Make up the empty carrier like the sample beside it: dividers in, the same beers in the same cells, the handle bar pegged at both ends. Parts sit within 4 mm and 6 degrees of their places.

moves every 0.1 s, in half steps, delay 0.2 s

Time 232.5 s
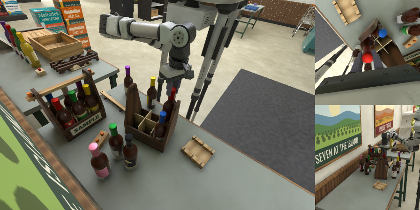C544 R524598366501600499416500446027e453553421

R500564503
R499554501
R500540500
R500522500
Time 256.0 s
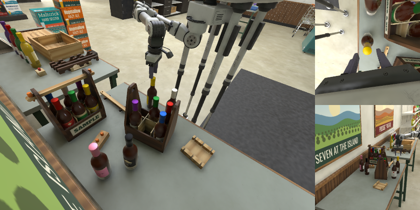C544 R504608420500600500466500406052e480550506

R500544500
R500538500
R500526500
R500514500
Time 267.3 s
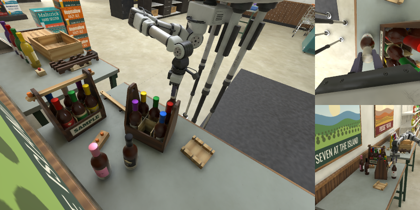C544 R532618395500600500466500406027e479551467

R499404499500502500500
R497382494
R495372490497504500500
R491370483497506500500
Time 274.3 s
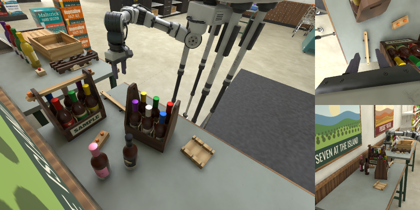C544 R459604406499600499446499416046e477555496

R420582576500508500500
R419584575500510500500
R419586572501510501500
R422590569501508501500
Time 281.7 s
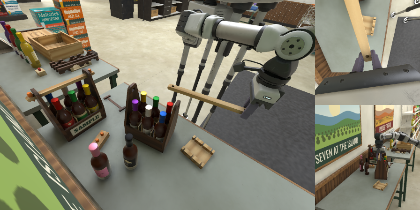C544 R584586326500600500545500590021e542541404

R538588470
R518580484497500500500
R505556494
R500528500
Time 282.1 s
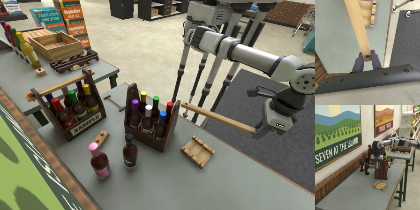C544 R594602319500600499546501589021e552551399

hold
R500500500501500501500
R500498500
hold
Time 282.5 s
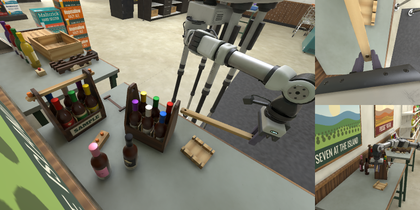C544 R594606319500600499546501589021e551552398

hold
hold
R490500505
R482500511
R475500513
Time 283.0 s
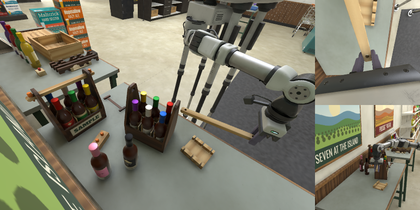C544 R594606319499600499546501589021e551552398

R475498513
R477498511
R478500512
R486500509500500500500
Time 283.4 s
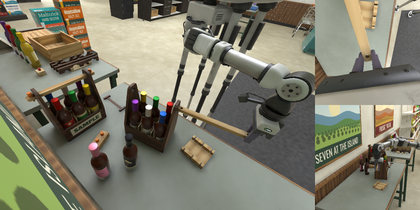C544 R589606322500600499546501589021e544551400

hold
hold
hold
R486500506
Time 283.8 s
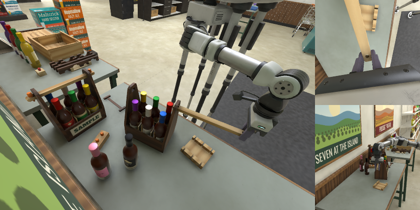C544 R587606323500600499546501589021e541550401

R468500514
R452498524
R444498530
R434500535
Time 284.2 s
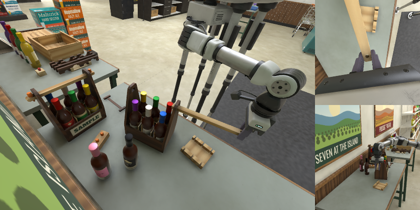C544 R583606325500600499546501589021e535549403

R427500536
R426500538
R426498538
R427500539
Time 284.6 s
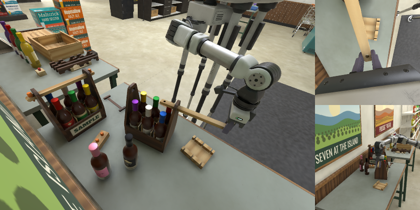C544 R569606332500600499546501589021e521546410

R426500538
R426500538
R430498536
R441498530
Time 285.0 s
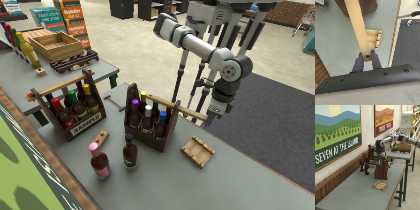C544 R554606340500600499546501589021e509544420

R453498525
R463500520
R466498517
R466498517
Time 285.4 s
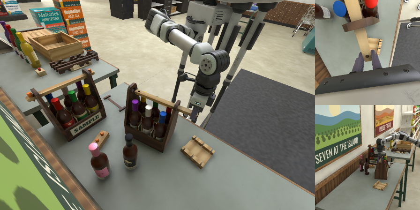C544 R544605345500600499546501589021e503544426

R461498519
R464498519
R470496516
R481496510
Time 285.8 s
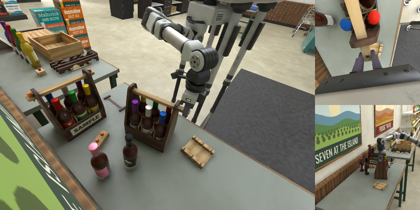C544 R536606350500600499546501589021e498543432

hold
hold
R500496500
R500498500500500500513
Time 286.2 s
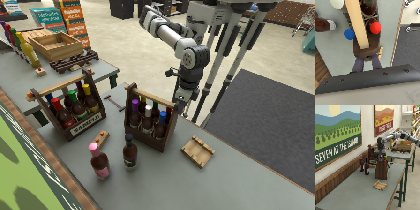C544 R533606351500600499546501589021e497543434

hold
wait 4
R500498500
R500480500
R500458500
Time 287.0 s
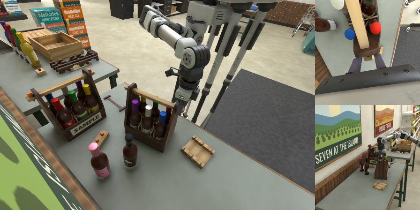C544 R533605351500600499546501589034e497543434

R500434500500492500500e501498499
R494420497500478500500e500508494
R479424487500458500500
R465440476500440500500
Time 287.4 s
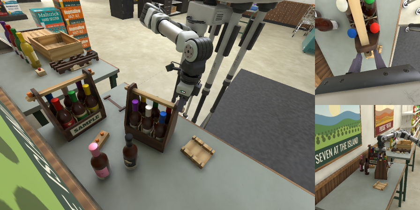C544 R533595351500600499543501590034e497542434

R456464468500428500500
R450488466500424500500
R450510466500422500500
R452526470499422501500e505518483
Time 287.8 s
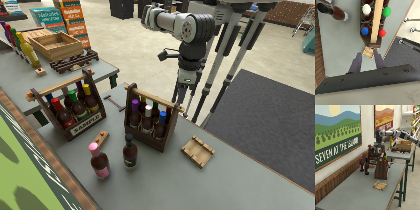C544 R525585346500600499501501600034e499543430

R460540475499422501500
R468550479499424501500
R477564484500424500500
R482570490499428501500
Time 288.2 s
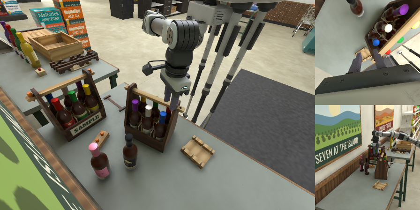C544 R516590340500600499449501586034e500548427

R490566493499442501500
R494554497499458501500
R499532499500478500500
R500512500500492500500
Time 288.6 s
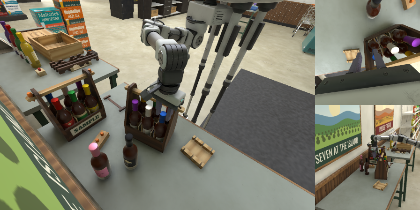C544 R513603338500600499417500555034e498556426

hold
hold
B501500499
B506503491
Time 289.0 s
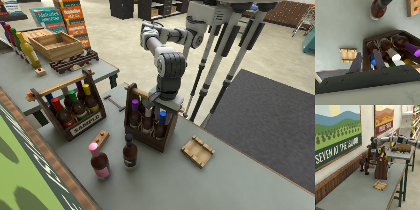C544 R513606338500600499413500550034e498557426

B516508476
B527513458
B536517443
B542520435
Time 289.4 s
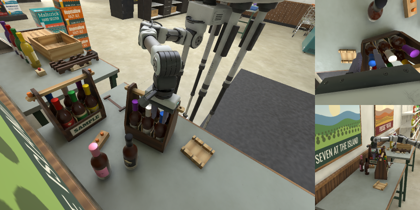C544 R504606339499600499415500553034e489556428

B543521432
B540519436
B534516446
B525512461
